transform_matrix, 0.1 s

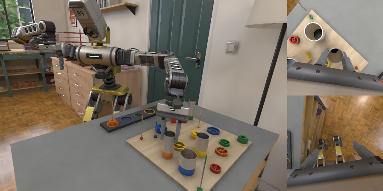R 312 -139 264, 0 0 -100, 0 -100 0, 110. L 523 569 92, 28 -1 -96, -4 -100 0, 41. Base. Camera 1043 619 427, -91 -27 -32, -30 95 4
right matrix: 1.000 -0.001 0.000 0.312 -0.001 -1.000 0.002 -0.139 0.000 -0.002 -1.000 0.264; gripper: 0.110
left matrix: 0.960 -0.042 0.278 0.523 -0.040 -0.999 -0.014 0.569 0.278 0.002 -0.961 0.092; gripper: 0.041
base: 0.000 0.000 0.000

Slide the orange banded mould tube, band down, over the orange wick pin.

left matrix: 0.960 -0.042 0.277 0.523 -0.040 -0.999 -0.014 0.569 0.278 0.002 -0.961 0.095; gripper: 0.031
